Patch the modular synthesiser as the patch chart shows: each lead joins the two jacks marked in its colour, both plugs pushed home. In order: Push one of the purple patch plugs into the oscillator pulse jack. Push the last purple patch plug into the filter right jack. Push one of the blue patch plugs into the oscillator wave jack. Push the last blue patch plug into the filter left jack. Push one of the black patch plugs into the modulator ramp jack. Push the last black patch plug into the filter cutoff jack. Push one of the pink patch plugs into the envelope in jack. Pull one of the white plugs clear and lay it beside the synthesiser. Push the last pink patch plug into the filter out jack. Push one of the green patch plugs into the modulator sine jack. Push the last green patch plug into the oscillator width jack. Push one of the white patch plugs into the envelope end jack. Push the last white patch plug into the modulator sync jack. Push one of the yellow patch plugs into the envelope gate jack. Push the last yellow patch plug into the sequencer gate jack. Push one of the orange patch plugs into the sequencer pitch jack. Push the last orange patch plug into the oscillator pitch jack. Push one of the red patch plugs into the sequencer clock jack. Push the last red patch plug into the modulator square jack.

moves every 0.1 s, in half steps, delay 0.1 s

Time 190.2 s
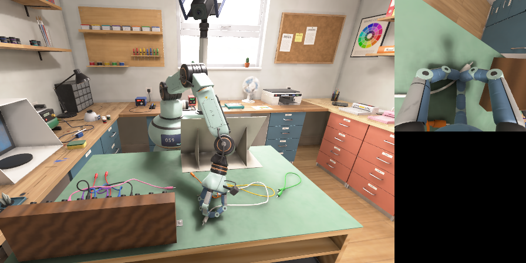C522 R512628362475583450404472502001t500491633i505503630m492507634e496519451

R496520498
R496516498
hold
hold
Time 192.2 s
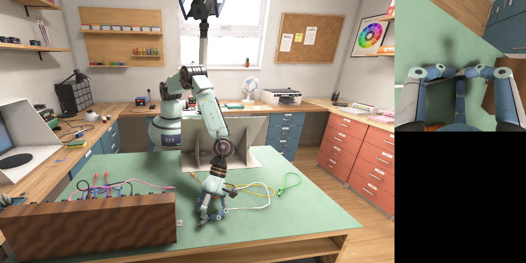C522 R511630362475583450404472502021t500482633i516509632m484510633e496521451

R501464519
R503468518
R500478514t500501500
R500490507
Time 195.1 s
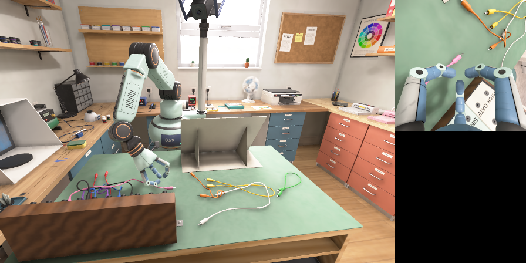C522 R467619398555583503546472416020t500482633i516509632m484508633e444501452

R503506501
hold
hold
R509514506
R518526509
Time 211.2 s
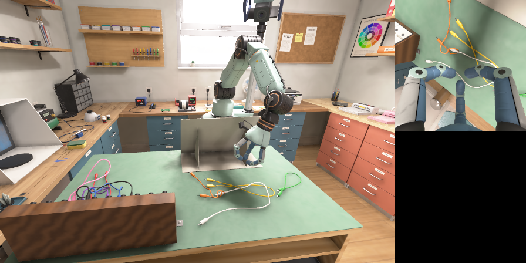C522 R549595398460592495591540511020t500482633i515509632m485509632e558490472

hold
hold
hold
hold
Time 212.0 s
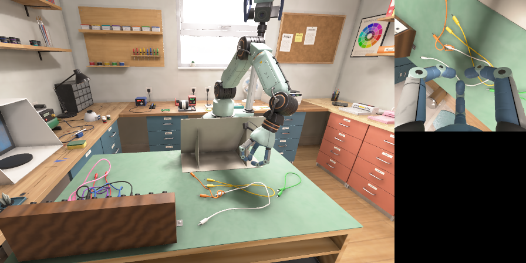C522 R555596399460591495590540519020t500482633i515509632m485509632e561491472

R556518507527430511500
R556516507528428512500
R555516508529428514500
R556518510529428514500
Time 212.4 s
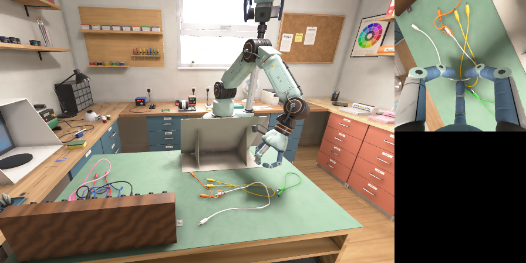C522 R567600401455589491563538568020t500482633i515509632m485509632e569493472

R557518509529428514500
R557516509530430516500
R557518509531428517500
R556520507531430517500
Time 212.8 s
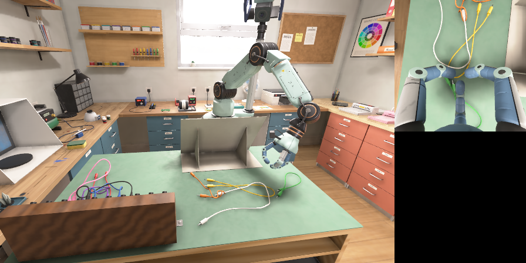C522 R579604402451586486513523596020t500482633i515509632m484509632e577497472

R555522508531430517500
R555524508533430519500
R553528507532432522500
R551534506532432522500
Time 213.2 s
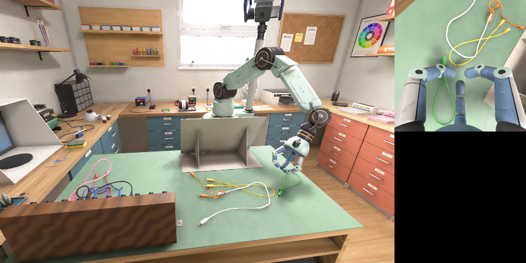C522 R591608404447583480461497592020t500482633i515509632m484509632e585501473

R541542503531438520500
R529546499528448519500
R510544498516470513500
R498536497506492505500
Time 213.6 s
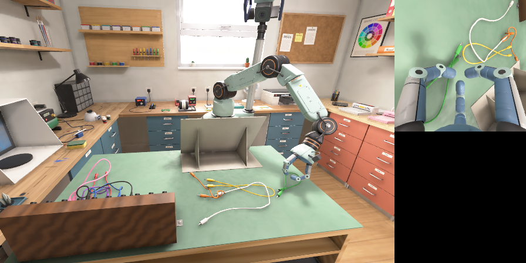C522 R599617404444579475429471565020t500482633i515509632m484509632e593510472

R493522497
hold
hold
hold
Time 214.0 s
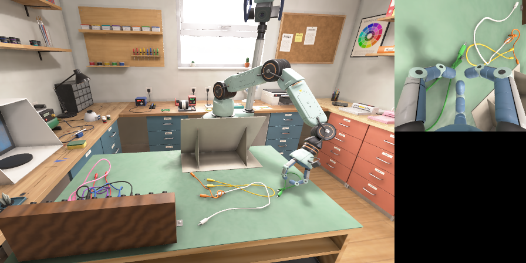C522 R598621404444579475429469564020t500482633i515509632m484509632e594514471

R514510500500504500500
R529522499500506500500
R530528501500506500500
R522528500500506500500
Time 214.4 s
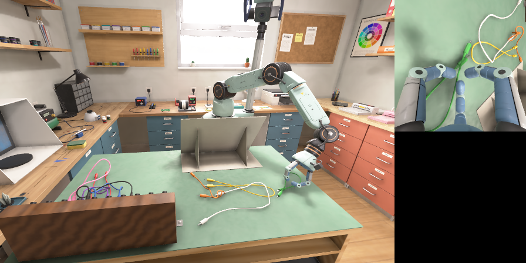C522 R602624404443579477431469566020t500482633i515509632m484509632e596518470

R510528500
R499526498
R487516495
R477508492
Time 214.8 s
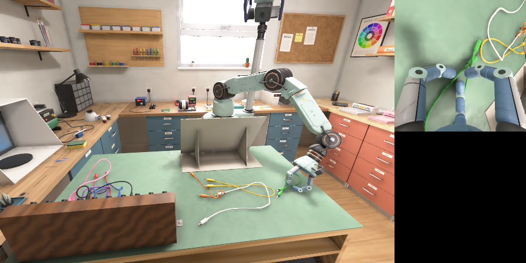C522 R603630404442579478433469567020t500482633i515509632m484509632e598524469

R470504489t500499500
R470504489
R472506491
R475508493t500499501
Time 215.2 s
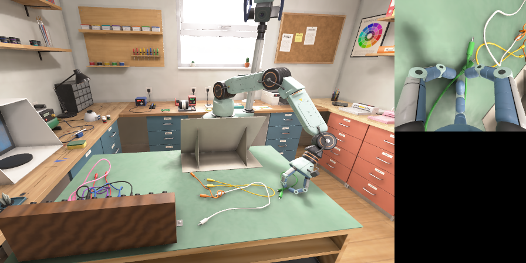C522 R597630402443579478432470567020t500483632i515509632m485509632e595523468

R485508496
Rt500498502m500500501
R494508499
Rm499499501
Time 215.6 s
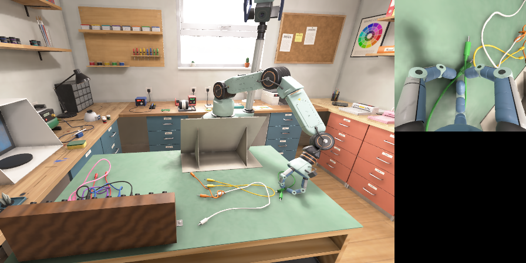C522 R596630401443579478432470567019t500483632i515509632m485509632e594523467

hold
Rt500498502
R491504497
R487498495
R485502493t500498501
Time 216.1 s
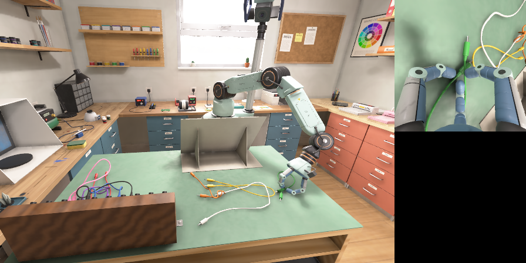C522 R595630401443579478432470567020t500482633i515509632m484509633e593522467

R487506492
R492506496
Rm500501500
Rt500505500i496498500m505498499
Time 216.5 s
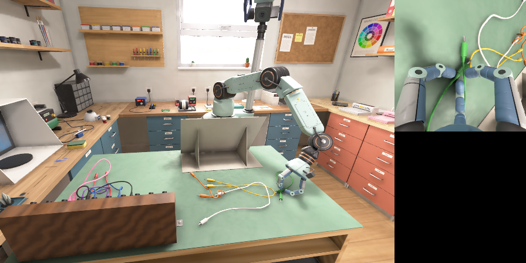C522 R593630399443579478432470567020t500482633i515509632m484508633e592522466

Rm505498500
Rt500505500i496498500
Rt500505500i496498500m504497500
Rt500504500i496498500m505497500
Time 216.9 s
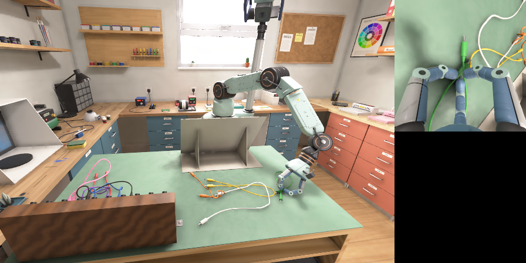C522 R592630399443579478432470567012t500487633i513507633m488507633e592523466

Rt500505500i498499500
Rt500499499i500500499m505497499
Rt500503498i497498498m503498497
Rt500505496i493497496m506497495
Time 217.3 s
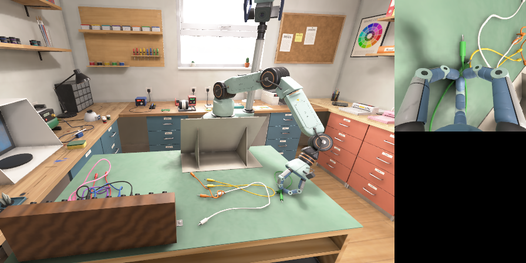C522 R592630399442579478433469567008t500489633i513507633m491505634e592523466

Rt500507496i491496496m507496494
hold
hold
hold
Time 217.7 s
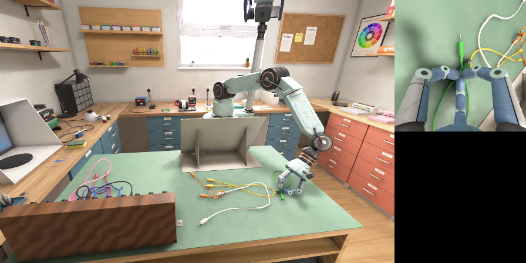C522 R592630399442579478433469567006t500490633i511506632m491505634e592523466

hold
hold
hold
hold
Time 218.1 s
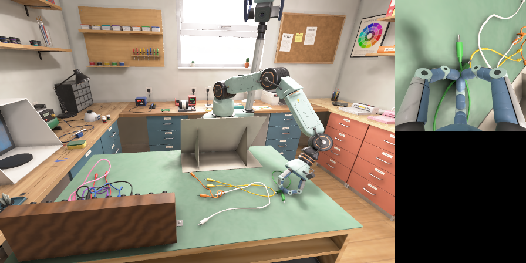C522 R592630399442579478433469567006t500490633i511505632m491505634e592523466

hold
hold
hold
hold
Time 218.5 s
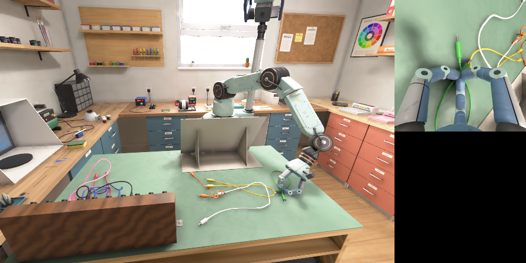C522 R592630399442579478433469567005t500490633i510505631m491506634e592523466

hold
hold
hold
hold
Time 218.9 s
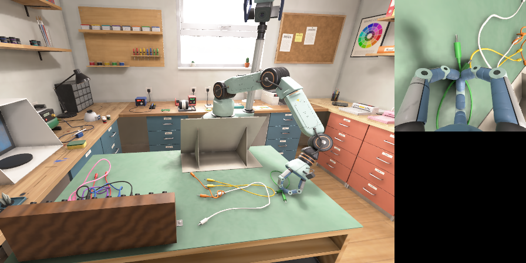C522 R592630399442579478433469567005t500490633i510505631m491506634e592523466

hold
hold
hold
R498486501
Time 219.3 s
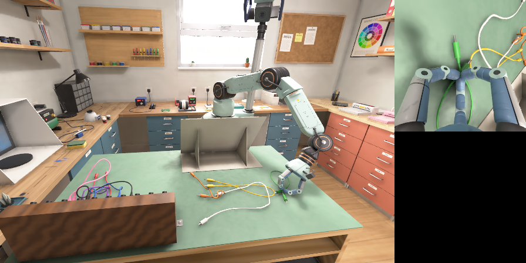C522 R592630399442579478433469567005t500490633i510505631m491506634e592523466

R498470501496504498500
R498466501483524490500t500504497i496499498m506496495
R499472503470548482500i497499499
R498476501462562477500t500503498i498500500m504497497
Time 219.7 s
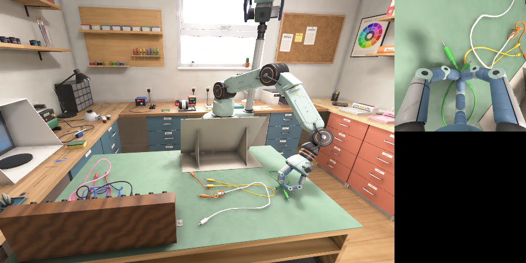C522 R592625400444580478440479577004t500490633i509504631m492506633e591519467

R499476498460568477500
R497478499461570479500i497499499m505496496
R498478501462570477500t500504497i496499498m506496495
R498478501464570479500t500505497m507495495
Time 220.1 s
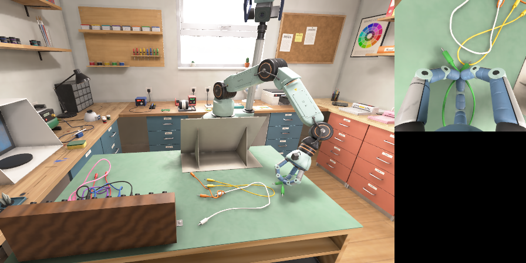C522 R592620400448583481486513598004t500490633i509504631m491506634e589514468

R496478501464572479500i495498497m508495494
R497478499464572479500t500506496
R498478501465572481500
R498478501465574481500i495498497
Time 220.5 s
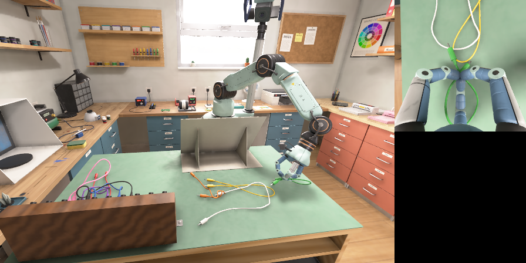C522 R591615400453587484541537584003t500491633i509504631m492506634e586509469

R496480501466574480500
R496480501467576481500
R496478501469576483500
R497478499469574483500
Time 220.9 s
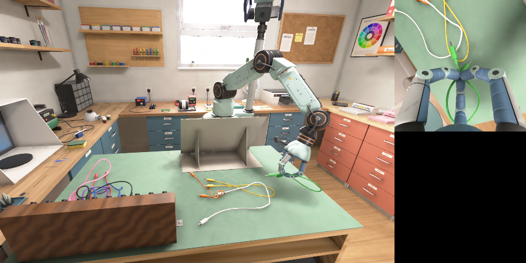C522 R591611400458590487582544537003t500491633i509504631m492506634e583505470

R498478501470576482500
R497478502470578482500
R496478501471578483500
R496478501474578484500
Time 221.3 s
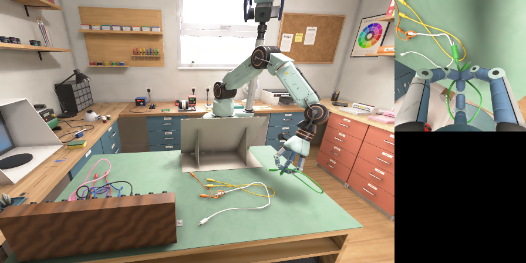C522 R590606401463592489591533476003t500491633i509504631m492506634e580500471

R497480502476576483500
R497478502476578483500
R496478501474580484500
R497478499477578484500
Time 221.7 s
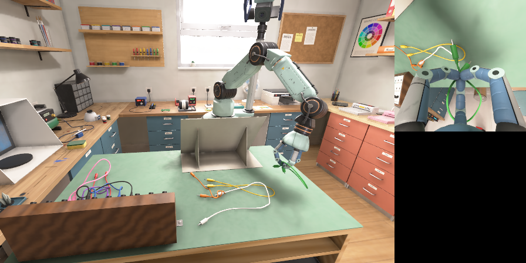C522 R590602401469595491564513424003t500491633i509504631m492506634e577496472

R497480502479578483500
R496478501480580485500
R496478501480580485500
R496478501481580484500
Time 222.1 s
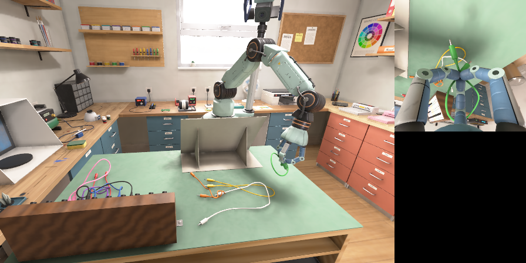C522 R589597401475596491510493401003t500491633i509504631m492506634e574492474

R497478502483580485500
R497480502484580484500
R496480501484580484500
R496478501487582485500
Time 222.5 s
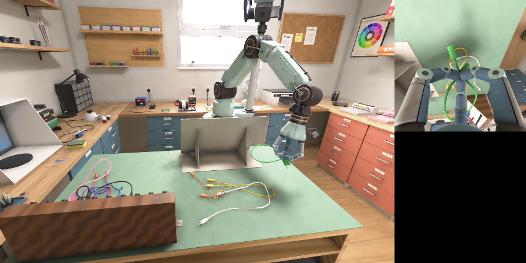C522 R588592402482598491450483415003t500491633i509504631m492506634e571489476

R496478501487582485500
R498478501487582485500
R497478502490580485500
R494478502491580484500
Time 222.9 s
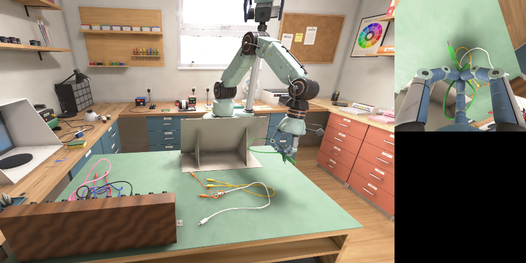C522 R588588402488599491409485462003t500491633i509503631m492506634e568485478

R494476502493572486500
R495468503493544490500
R497464502492516496500
R497478502t500505497i496499498m507495495
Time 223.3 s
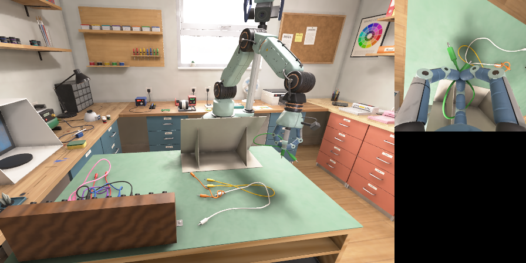C522 R587582402493599489400493503003t500491633i509503631m492506634e566481482

R500492500t500503498i498500500m505496496
hold
hold
hold
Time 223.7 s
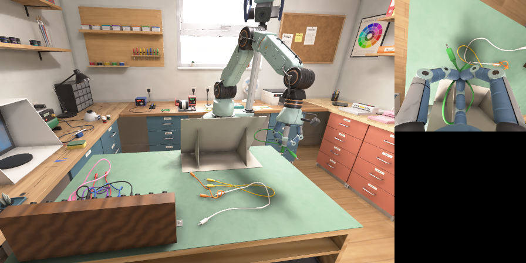C522 R587580402493599488400493504004t500491633i509504631m491506634e565480483

R503518505504494502500
R510534508506484505500
R512534504504458512500
R510522500503432518500
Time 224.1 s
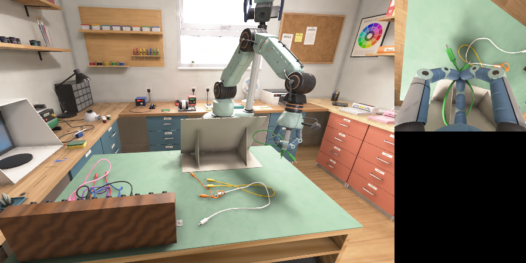C522 R588584403491599490401490494004t500491633i509504631m491506634e566482482

R507518500503418522500
R509518499503416522500t500504497i497500498m506496495
R510518498506416523500i496499498m507495495
R510516498507418524500t500505497
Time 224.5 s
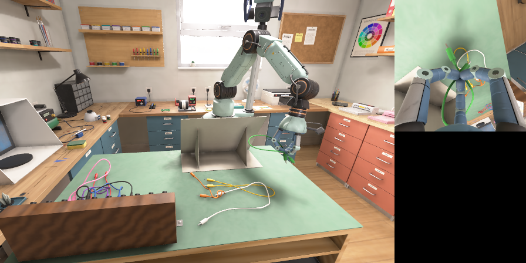C522 R590588403483597484424477439004t500491633i509504631m491506634e570483481

R510516498507418524500t500505496i495499497m508495494
R508518497508420526500t500506496i494498497m508494493
R509518496511420526500
R509516496511420526500
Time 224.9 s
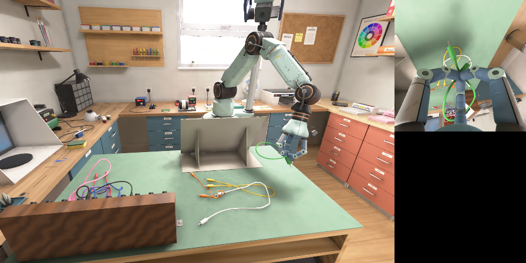C522 R591592402476594478480472406003t500491633i508503631m492506634e573485481

R509516496511420526500m509494493
R509516499512420528500
R509516496513420530500
R509516496514422531500
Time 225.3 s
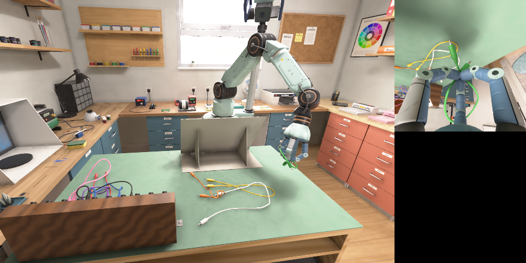C522 R593596401472591470542484411003t500491633i508504631m492506634e576487480

R509518496516422533500
R509518496516424533500
R508518497516422533500
R508516497516424533500
